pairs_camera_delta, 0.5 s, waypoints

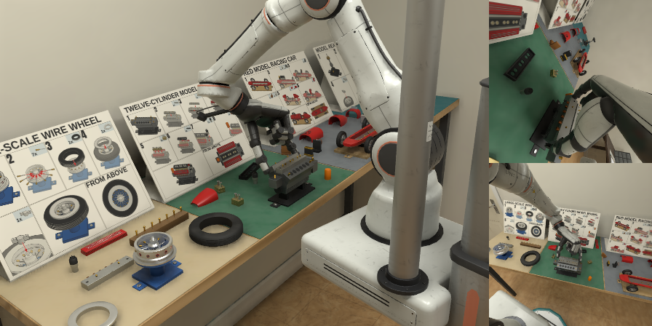R 102 -11 1426, 43 90 4, 63 -33 71, 84, tips 21 -4 177, 21 139 178, 9 64 89, -15 61 79, -32 59 72. Base. Camera 641, -5 -92 -38

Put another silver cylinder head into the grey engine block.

position x=-16 y=-24 z=-8 rotation rx=-1.4 ry=-4.1 rz=+0.3 grip=+12 thumb thumb_x=+0 thumb_y=-9 thumb_z=-1 index index_x=+0 index_y=+7 index_z=-1 middle middle_x=+0 middle_y=-3 middle_z=+11 ring ring_x=+0 ring_y=-3 ring_z=+8 little little_x=+1 little_y=-2 little_z=+7 | base forward=+0 left=+0 turn_left=+0.0
